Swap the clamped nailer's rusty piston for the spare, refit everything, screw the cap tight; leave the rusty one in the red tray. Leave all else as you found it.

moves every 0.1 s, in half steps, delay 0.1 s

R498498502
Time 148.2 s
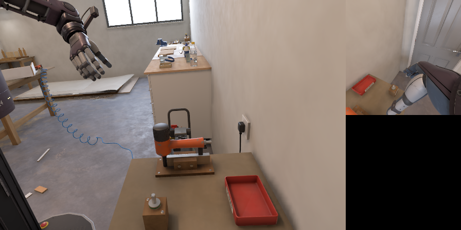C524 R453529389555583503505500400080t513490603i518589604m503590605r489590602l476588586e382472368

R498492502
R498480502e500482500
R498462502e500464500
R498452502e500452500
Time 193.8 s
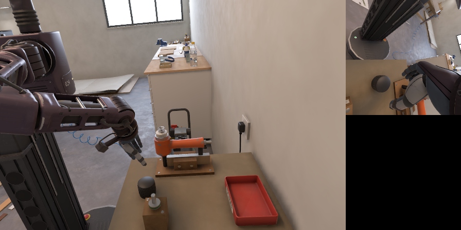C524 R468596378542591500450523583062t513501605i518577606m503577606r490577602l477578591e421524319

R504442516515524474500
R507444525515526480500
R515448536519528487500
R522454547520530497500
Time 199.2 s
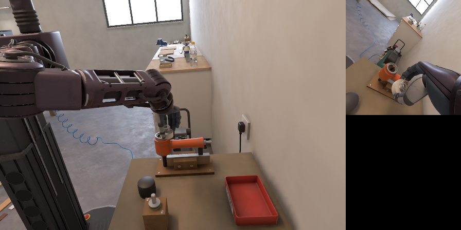C524 R491582387500600501520499598031t513516604i518559605m503560606r490554603l477555592e437522327

R514590454
R509602475
R503610490
R500610498
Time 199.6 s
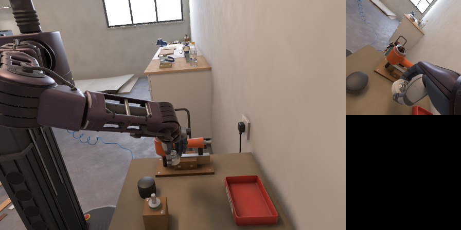C524 R494601378499600500520500598031t513516604i518559605m503560606r490554603l477555592e438527328

R498606502
R498596502e520548526
R498576502e517538524
R498554502
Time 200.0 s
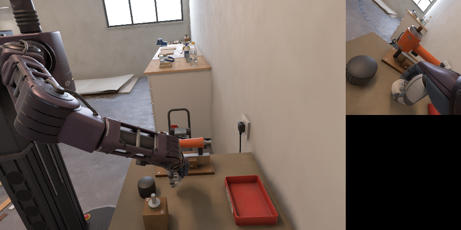C524 R494621378499600500520500598031t513516604i518559605m503560606r490554603l477555592e443537333

R498536502
R498528502r500498499
R498518502
R498508500
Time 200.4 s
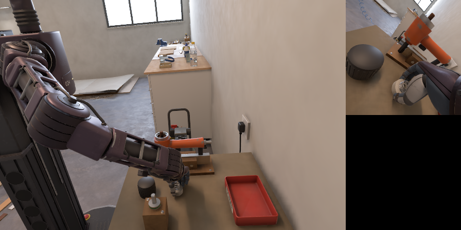C524 R494629378500600500520500598031t513516604i518559605m503560606r490553602l477555592e445542336

hold
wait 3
R498500502t499511498i500494499m501495499
Rt500503500i500498500m500499500r500499500
Rt500499500i500501500m500501500r500501500l500501500
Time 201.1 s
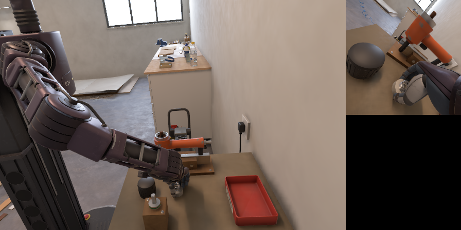C524 R494630377500600500520500598031t513515604i518559605m503560606r489553602l477555592e445543336

Rt500497500i500504500m500504500r500504500l500504500
Rt500495500i500506500m500507500r500506500l500507500
Rt500483499i500519500m500518499r500526500l498523499
Rt500486500i500516500m500515499r500523500l499521499
